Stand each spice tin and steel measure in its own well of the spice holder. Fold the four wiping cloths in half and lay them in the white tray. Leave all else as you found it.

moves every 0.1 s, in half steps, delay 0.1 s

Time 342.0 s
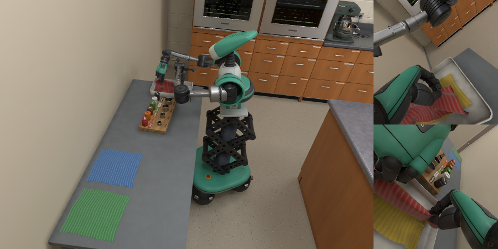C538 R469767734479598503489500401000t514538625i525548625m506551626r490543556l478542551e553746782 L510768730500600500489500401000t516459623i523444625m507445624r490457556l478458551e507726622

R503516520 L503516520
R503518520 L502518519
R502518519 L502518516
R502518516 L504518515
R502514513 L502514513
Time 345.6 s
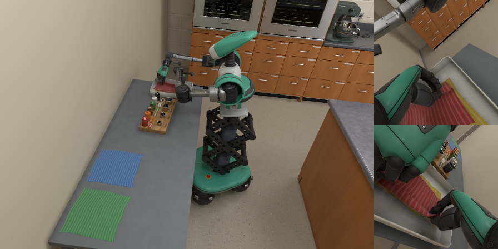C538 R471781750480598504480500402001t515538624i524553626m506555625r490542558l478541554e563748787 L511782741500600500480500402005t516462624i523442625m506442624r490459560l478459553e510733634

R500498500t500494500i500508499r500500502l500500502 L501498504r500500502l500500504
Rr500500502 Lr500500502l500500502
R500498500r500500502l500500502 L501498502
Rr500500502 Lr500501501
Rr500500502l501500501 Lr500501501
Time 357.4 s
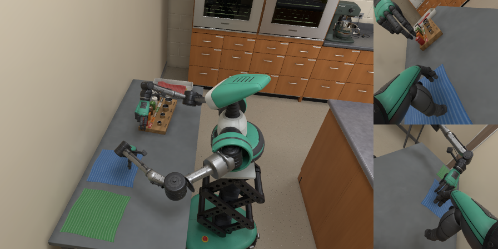C538 R454750576495600499487499401070t515505624i524589625m506589625r490540566l479539560e522741633 L441777523496600502488501401070t515496624i524411625m506411625r490460566l478461560e500729445

L499544498
L502534499
L502522499
L501512502
hold
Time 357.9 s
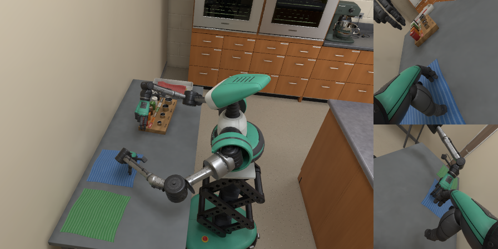C538 R454750576495600499487499401070t515505624i524589625m506589625r490540566l479539560e522741633 L441787523496600502488502401070t515496624i524411625m506411625r490460566l478461560e500734445

hold
L502498499
hold
L500502500
L500504500
L500506500
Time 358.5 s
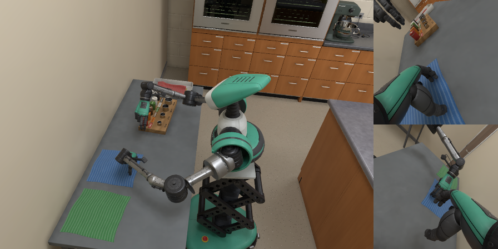C538 R454750576495600499487499401070t515505624i524589625m506589625r490540566l479539560e522741633 L441787523496600502488502401070t515496624i524411625m506411625r490460566l478461560e500734446

L500506500
L500506500
L500508500
Li499500500
hold
hold
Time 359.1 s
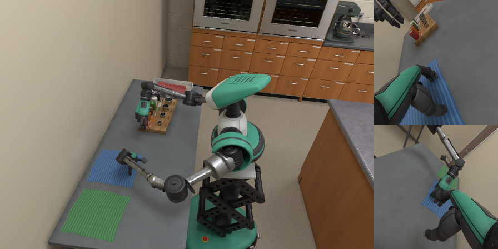C538 R454750576495600499487499401070t515505624i524589625m506589625r490540566l479539560e522741633 L441788523496600502488501401070t515496624i524411625m506411625r490460566l478461560e500734446

Lt500494500i500506500m500506500
Lt500488500i500512500m500511500
Li500513500m500512500
Lt500488500i500513500m500512500
Lt500497500i499502500m500500499
Lt501492500i499504500m500501500r500499499l501499499
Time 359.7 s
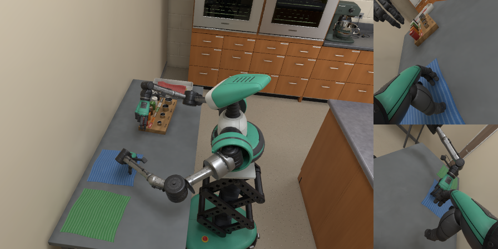C538 R454750576495600499487499401070t515505624i524589625m506589625r490540566l479539560e522741633 L441787524496600502488502401052t515489624i524419625m506425625r490460566l478461560e500734446

Lt501488499i499507499m500503499r500500497l501500497
Lt501487499l501500497
L500506500t501487499i499508500m500504499r500500497l501500497
Lt501487499i500507500m500504500r500500497l501500497
L501508502500500500500t501490499i500507500m500504500r500500497
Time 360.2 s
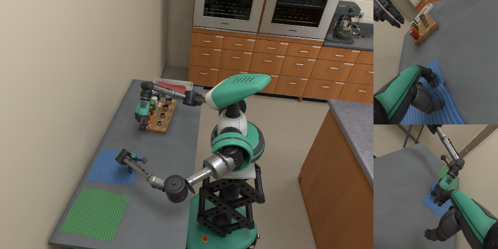C538 R454750576495600499487499401070t515505624i524589625m506589625r490540566l479539560e522741633 L441788523496600502488502401038t515480624i523424625m506428624r490460562l479461556e500734446

Lt501493499i500507500m500505500r500500497l500500498
Lt500494499i499508499m500505499r500500497l500500498
L501508494m500504499
L501508494497500500500t499507501i500502500m500495501r499500507l500500506
Lt499508502r499498506l499499505
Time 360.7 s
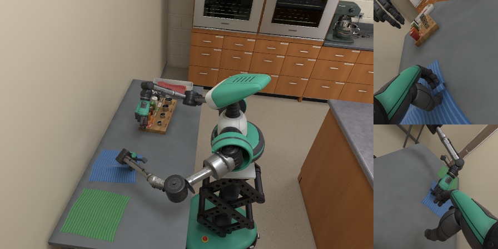C538 R454750576495600499487499401070t515505624i524589625m506589625r490540566l479539560e522741633 L441788524496600503488502401023t516469623i523427625m506435623r491460558l479461553e500735446

L500500500500500500500r499498505l500500505
Li501503500r500500502
Lt500502500i501503499
Lt500503500i500502500
hold
hold
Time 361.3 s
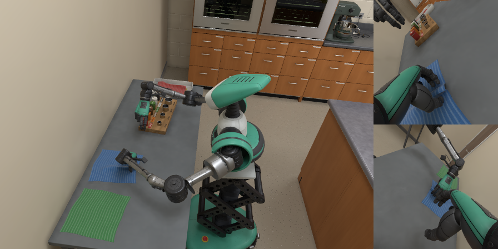C538 R454750576495600499487499401070t515505624i524589625m506589625r490540566l479539560e522741633 L441787524496600503489502401032t515476624i524430625m506429625r490460566l479461559e500735446

L499504498
L499508498497500500500
Li500499500
hold
hold
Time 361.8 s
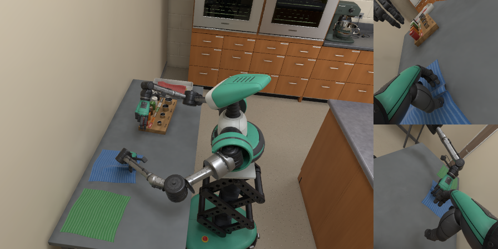C538 R454750576494600499487499401070t515505624i524589625m506589625r490540566l479539560e522741633 L441787524496600502488501401033t515478624i524430625m506429625r490460566l479461559e500734446

Li499499500
hold
Lt501501501
Lt501501501
Lt501497500i500501500m500501500
Lt501492498i500504499m500504499r500499498l500499498
L500506500498500501500t501494499i500503500m500503500r500500497l501500497
L500506500496500501500t500498500r500500497l501500497
Lr500500497l500500498
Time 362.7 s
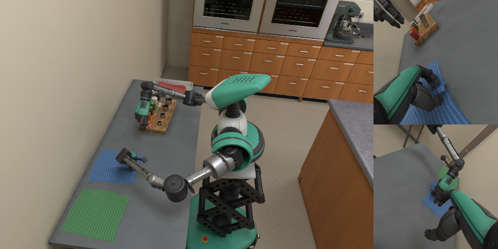C538 R454750576495600499487499401070t515505624i524589625m506589625r490540566l479539560e522741633 L441788524496600502488501401025t516472623i524431625m506432624r490459564l479461558e500734446

L500508497
L499508496r500499500
Lt500501500r500500501l500500501
Lr500500502
Ll501500502
Lt500501500r500500502
hold
Lt500498500i500502500m500501500
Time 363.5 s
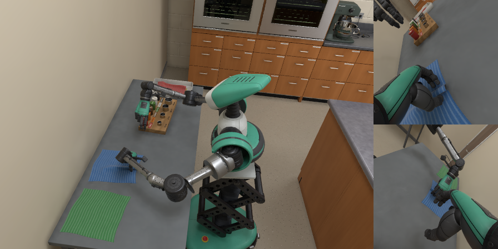C538 R454750576495600499487499401070t515505624i524589625m506589625r490540566l479539560e522741633 L441787524496600501488500401027t515474624i524431625m506432625r490459564l479461558e500734447

Lt500494499i500504500m500503500r500500499l500500499
Lt501490498i500506499m500505499r500500497l500500498
Lt501491498i499507499
L499508496496500501500t500493499i499508499m500504499r500500497l501499498
Lt500496499r500500497l501499498
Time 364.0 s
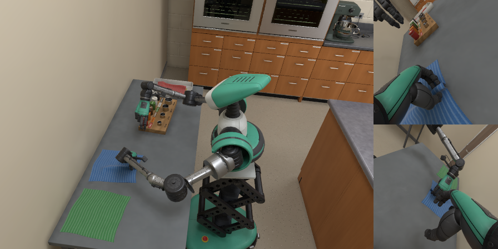C538 R454750576495600499487499401070t515505624i524589625m506589625r490540566l479539560e522741633 L441787525496600501489500401015t516464622i524432625m506437624r490460562l479461556e500734447

Lt500497499i499508498m500503499l500499498
Lt500497499i499508498r500499497l500500498
Ll500500498
Lm500502500r500499498l500499498
Lr499499498
Li500507499l500499499
Lm500502499r500499499
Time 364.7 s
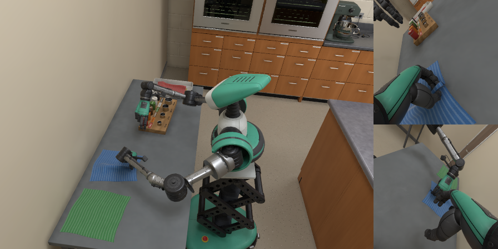C538 R454750576495600499487498401070t515505624i524589625m506589625r490540566l479539560e522741633 L441787525496600500489499401009t516461622i523435625m506439624r490458557l478459552e500734447

L499500498500500500500t500495499i499508499m500504499
L499504496t501492498i499510498m500505499
L499504496498500501500t501492498m500505499
L501504494t500491497i499506498m500506498
Li499506498
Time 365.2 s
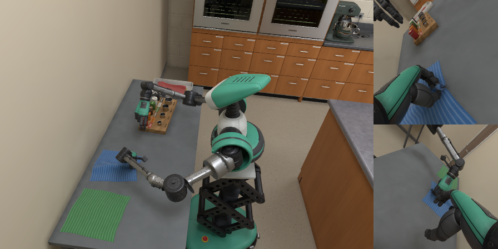C538 R454750576495600499487499401070t515505624i524589625m506589625r490540566l479539560e522741633 L441788524495600500489499401002t516459622i523441624m506442623r490457556l478458551e500734447

Lt501492497i499507498m500504499
hold
Lt501492497
Lt501491497m499504499
hold
Li499508498
Lm500504498
Lt502490497m500505498
hold
